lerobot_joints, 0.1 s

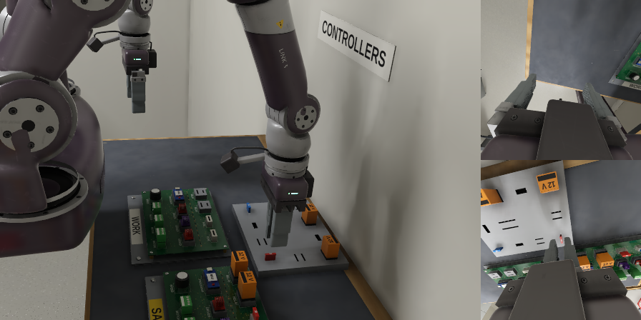R joints -11 28 32 96 0 24 16, 422 -115 65, -1 0 -100, -8 -100 0, 16. L joints 42 1 30 127 -1 22 -41, 246 357 146, -1 0 -100, 0 -100 0, 94. Torso joints 712. Base. Camera 126 -764 540, 29 85 -43, 95 -29 7
{"right_j1.pos": -11.4, "right_j2.pos": 28.3, "right_j3.pos": 31.6, "right_j4.pos": 96.5, "right_j5.pos": 0.2, "right_j6.pos": 24.3, "right_j7.pos": 15.8, "right_grip.pos": 17, "left_j1.pos": 42.0, "left_j2.pos": 1.3, "left_j3.pos": 30.4, "left_j4.pos": 126.5, "left_j5.pos": -0.9, "left_j6.pos": 21.8, "left_j7.pos": -41.2, "left_grip.pos": 100, "t1.pos": 711.9, "forward.pos": 0.0, "left.pos": 0.0, "turn_left.pos": 0.0}

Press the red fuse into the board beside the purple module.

{"right_j1.pos": -11.3, "right_j2.pos": 30.2, "right_j3.pos": 32.2, "right_j4.pos": 95.3, "right_j5.pos": 0.2, "right_j6.pos": 22.9, "right_j7.pos": 15.7, "right_grip.pos": 17, "left_j1.pos": 42.0, "left_j2.pos": 1.3, "left_j3.pos": 30.4, "left_j4.pos": 126.5, "left_j5.pos": -0.9, "left_j6.pos": 21.8, "left_j7.pos": -41.2, "left_grip.pos": 100, "t1.pos": 711.9, "forward.pos": -0.2, "left.pos": 0.1, "turn_left.pos": 0.0}
